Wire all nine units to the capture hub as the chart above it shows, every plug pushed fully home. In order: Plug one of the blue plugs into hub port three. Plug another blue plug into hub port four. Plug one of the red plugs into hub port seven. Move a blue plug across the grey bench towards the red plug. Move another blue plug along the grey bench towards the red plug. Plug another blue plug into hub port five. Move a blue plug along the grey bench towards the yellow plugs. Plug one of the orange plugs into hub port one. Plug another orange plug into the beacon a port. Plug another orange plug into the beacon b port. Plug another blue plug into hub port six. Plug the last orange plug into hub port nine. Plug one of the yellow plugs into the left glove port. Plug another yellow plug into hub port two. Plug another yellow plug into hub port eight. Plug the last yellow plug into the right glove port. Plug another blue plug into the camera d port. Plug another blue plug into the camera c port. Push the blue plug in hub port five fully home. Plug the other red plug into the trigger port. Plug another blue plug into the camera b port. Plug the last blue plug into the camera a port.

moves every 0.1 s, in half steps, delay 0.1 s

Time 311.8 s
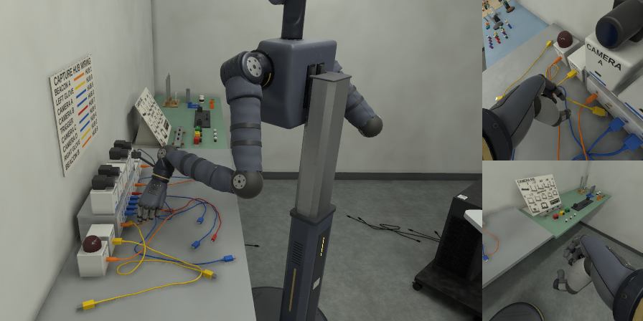C524 R560636685454585475452500587017t517524606i517569608m506543574r490540566l479539560e631614608 L426676521476595519517485597010t515471624i515435625m507456574r490460567l479461560e510626495

L491506482493540492500
L492506486493542494500
L494506490492542497500
L496506489493542498500
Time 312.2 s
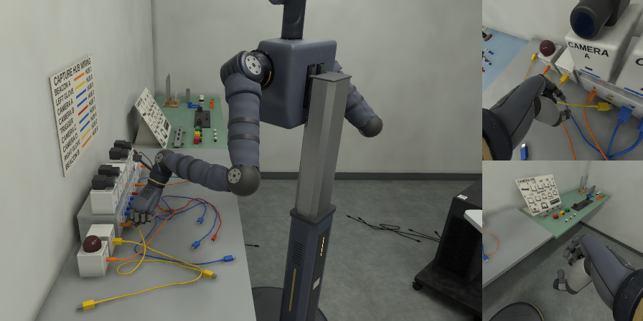C524 R560636685454585475452500587017t517524606i517569608m506543574r490540566l479539560e631614608 L424677518488597520546488588011t515471624i515435625m507456574r490460566l479461560e507618484

L498504490492542501500e491458459
L499502492490540502500e491458460
L502500495491538504500e494460468
L502500495491536505500
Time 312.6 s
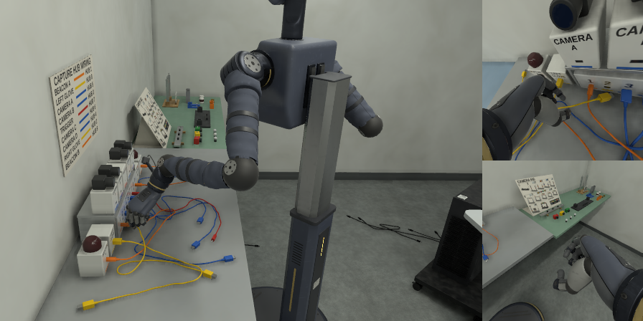C524 R560636685454585475452500587017t517524606i517569608m506543574r490540566l479539560e631614608 L424678516493599515571494570011t515471624i515435625m507456574r490460566l479461560e505610475

L503500497493530505500
L503502497495522504500
L501502497497512503500
hold
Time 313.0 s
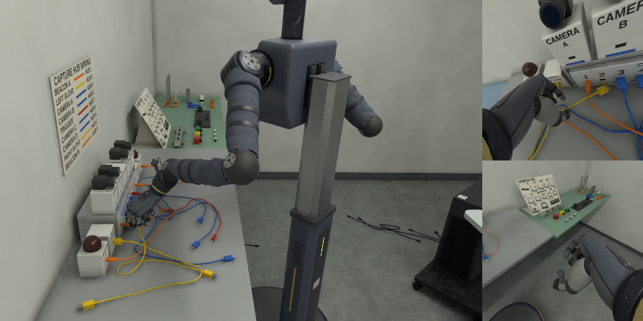C524 R560636685454585475452500587017t517524606i517569608m506543574r490540566l479539560e631614608 L425679515493599512584500554011t515471624i515435625m507456574r490460566l479461560e505603471

hold
L494514511
L489528521501498502500
L489530517
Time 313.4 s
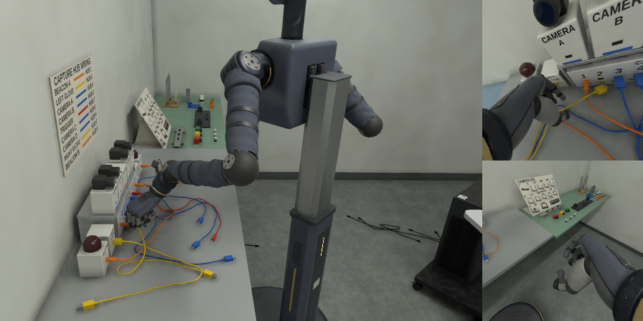C524 R560636685454585475452500587017t517524606i517569608m506543574r490540566l479539560e631614608 L424681516493599512584500554011t515471624i515435625m507456574r490460566l479461560e505604471

L495526510
L498514505
hold
hold
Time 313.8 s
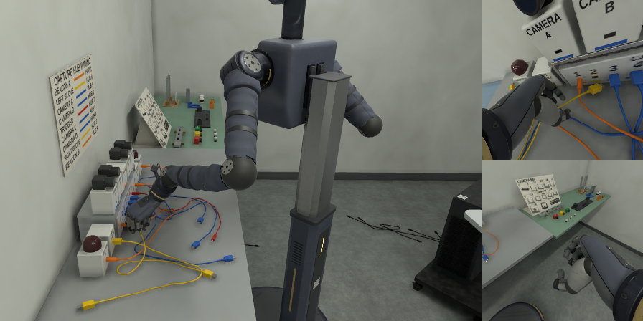C524 R560636685454585475452500587017t517524606i517569608m506543574r490540566l479539560e631614608 L423685518492599512584500554011t515471624i515435625m507456574r490460566l479461560e504609475

L500500500t500497500i500504500
Lt500496500i500505500
Li500505500
Lt500497500i501505500
Lt500497500i501505500
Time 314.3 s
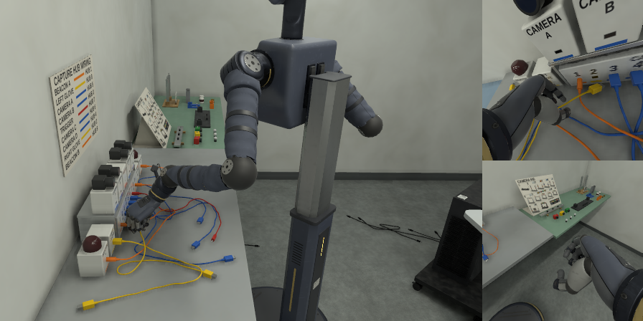C524 R560636685454585475452500587017t517524606i517569608m506543574r490540566l479539560e631614608 L423685518492599512584500554005t515468624i515439625m507456574r490460566l479461560e504609475

Li501505500
Lt500497500i500505500
Lt500497501i500505500
Lt500497501i501505500
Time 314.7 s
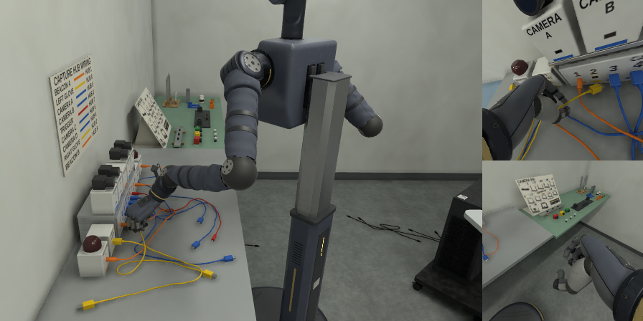C524 R560636685454585475452500587017t517524606i517569608m506543574r490540566l479539560e631614608 L423685518492599512584500554000t515465624i516445626m507456574r490460566l479461560e504609475

Lt500496500i501503499
Lt500494499i501506498
Lt500493500
Li500504499
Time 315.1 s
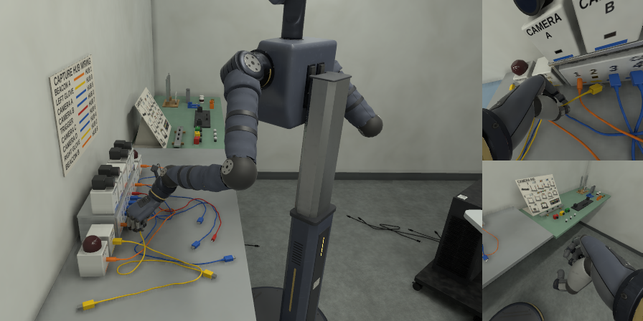C524 R560636685454585475452500587017t517524606i517569608m506543574r490540566l479539560e631614608 L423685518492599512584500554000t515462625i517448626m507456574r490460566l479461560e504609475

Lt500491497i501507497
Lt503475489i505525489m500500497r500500498l500500498
Lt505461478i508538477r500500497
Lt506457473i509541472m500500497l501500497
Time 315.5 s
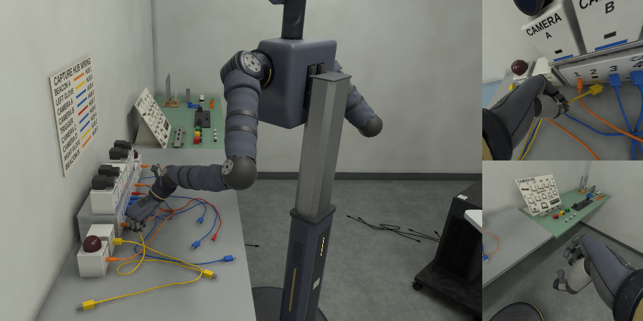C524 R560636685454585475452500587017t517524606i517569608m506543574r490540566l479539560e631614608 L423685518492599512584500554000t515460625i517448625m507456574r490460566l479461559e504609475

Lm500500497r500500497
Lt506457474m500500497r500500497l501499498
Lm500500497l500500498
Lm500500497r500500497l500500498
